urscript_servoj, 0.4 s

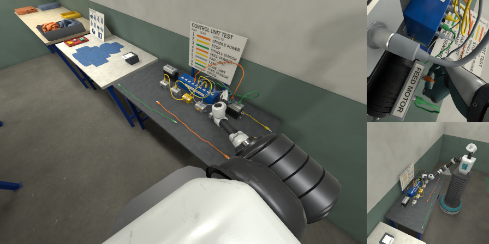R joints 4 34 58 -62 -48 33, 390 -681 122, -23 -94 -23, 97 -25 6, 5, tips 16 33 106, 19 61 107, 6 45 62, -10 44 55, -22 41 51. Torso joints 438. Base. Head -33 55. Camera 52 -46 730, 48 -31 -82, -54 -84 0
servoj([0.0617, 0.5993, 1.0191, -1.0752, -0.8357, 0.5809])
rq_move(241)
set_thumb([0.016, 0.033, 0.106])
set_index([0.019, 0.061, 0.107])
set_middle([0.006, 0.045, 0.062])
set_ring([-0.010, 0.044, 0.055])
set_little([-0.022, 0.041, 0.051])
set_torso([0.438])
set_base([0.000, 0.000, 0.0000])
set_head([-0.5756, 0.9592])

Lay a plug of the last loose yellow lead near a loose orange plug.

servoj([0.0429, 0.5354, 1.1883, -1.0298, -0.9439, 0.4330])
rq_move(147)
set_thumb([0.014, 0.007, 0.119])
set_index([0.015, 0.084, 0.119])
set_middle([0.006, 0.045, 0.069])
set_ring([-0.010, 0.041, 0.062])
set_little([-0.021, 0.039, 0.058])
